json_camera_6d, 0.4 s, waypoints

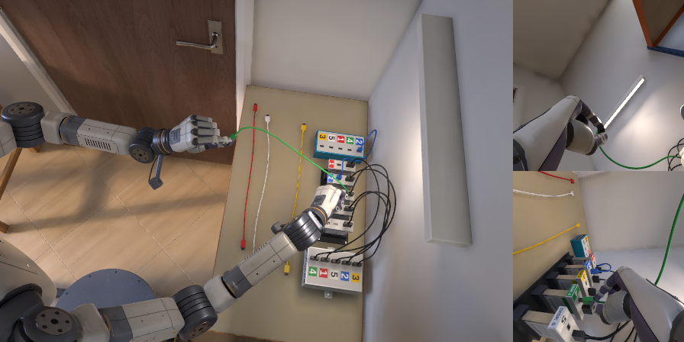R 234 96 1115, 67 24 70, 5 -96 28, 0, tips 16 40 124, 16 54 125, 7 44 67, -10 41 60, -21 40 54. L -69 -71 922, 98 1 19, -18 20 96, 0, tips 16 -36 124, 16 -55 126, 7 -45 62, -10 -44 56, -22 -42 51. Base. Camera 2000, 4 -40 -91
{"right": {"position": [0.234, 0.096, 1.115], "rotation": [-0.737, 0.153, 0.659, 0.051, -0.959, 0.279], "gripper": 0.000, "thumb": [0.016, 0.040, 0.124], "index": [0.016, 0.054, 0.125], "middle": [0.007, 0.044, 0.067], "ring": [-0.010, 0.041, 0.060], "little": [-0.021, 0.040, 0.054]}, "left": {"position": [-0.069, -0.071, 0.922], "rotation": [0.032, 0.979, -0.200, -0.183, 0.203, 0.962], "gripper": 0.000, "thumb": [0.016, -0.036, 0.124], "index": [0.016, -0.055, 0.126], "middle": [0.007, -0.045, 0.062], "ring": [-0.010, -0.044, 0.056], "little": [-0.022, -0.042, 0.051]}, "base": [0.000, 0.000, 0.000]}

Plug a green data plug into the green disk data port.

{"right": {"position": [0.235, 0.098, 1.116], "rotation": [-0.743, 0.144, 0.654, 0.060, -0.959, 0.279], "gripper": 0.000, "thumb": [0.015, 0.043, 0.122], "index": [0.017, 0.049, 0.123], "middle": [0.007, 0.044, 0.067], "ring": [-0.010, 0.041, 0.060], "little": [-0.021, 0.040, 0.054]}, "left": {"position": [-0.069, -0.070, 0.922], "rotation": [0.033, 0.979, -0.200, -0.184, 0.203, 0.962], "gripper": 0.000, "thumb": [0.016, -0.047, 0.121], "index": [0.018, -0.044, 0.122], "middle": [0.007, -0.045, 0.062], "ring": [-0.010, -0.043, 0.056], "little": [-0.021, -0.041, 0.052]}, "base": [0.000, 0.000, 0.000]}
